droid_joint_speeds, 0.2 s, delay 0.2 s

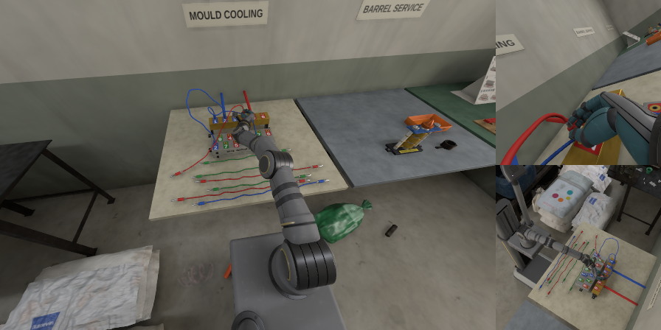R joints 0 74 24 46 44 -42 26, 809 48 140, 94 29 -16, 29 -96 -1, 5, tips 8 30 104, 20 46 105, 6 49 105. Torso joints 558. Base. Head -9 52. Camera 14 146 674, 62 -9 -78, -15 -99 0

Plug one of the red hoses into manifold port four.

[0.29, -0.75, -0.01, 1.23, -0.14, -0.20, 0.30, 0.60, 0.003, -0.011, -0.001, -0.004, 0.013, -0.001, -0.002, 0.008, -0.002, -0.001, 0.000, 0.000, 0.00, 0.00, 0.00]
